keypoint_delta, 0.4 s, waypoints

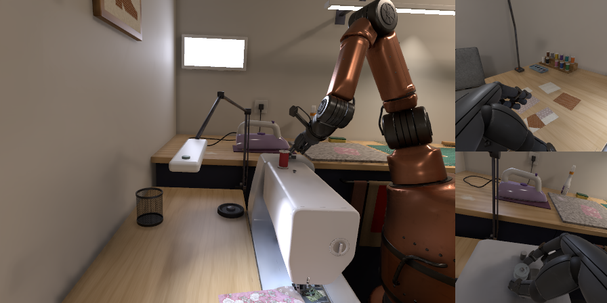R 203 185 823, -53 82 22, 39 1 92, 16, tips 16 19 105, 15 57 106, 5 38 54, -9 36 48. L 359 217 287, -72 68 14, 26 9 96, 81, tips 13 10 103, 18 -89 104, 3 -89 105, -11 -90 102. Camera 1171, 1 22 98, 100 -4 0

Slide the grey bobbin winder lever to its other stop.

R501496500498500495501501504t497498500i498504500m500499508r500498507 L500500500
